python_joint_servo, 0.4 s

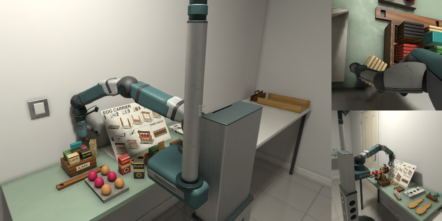R joints -18 64 51 63 -121, 707 174 108, 48 -38 -79, -59 52 -61, 0, tips 77 36 107, 20 43 118, 5 40 64. Torso joints 721. Base. Camera -435 640 692, 68 -65 -34, -69 -72 0
arm.servo_j([-0.318, 1.117, 0.893, 1.106, -2.119])
arm.gripper.move(0.000)
arm.move_thumb(0.077, 0.036, 0.107)
arm.move_index(0.020, 0.043, 0.118)
arm.move_middle(0.005, 0.040, 0.064)
torso.move(0.721)
base.move(0.000, 0.000, 0.000)

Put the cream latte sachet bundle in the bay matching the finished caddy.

arm.servo_j([-0.318, 1.156, 0.898, 1.062, -2.119])
arm.move_thumb(0.079, 0.034, 0.107)
arm.move_middle(0.005, 0.040, 0.063)
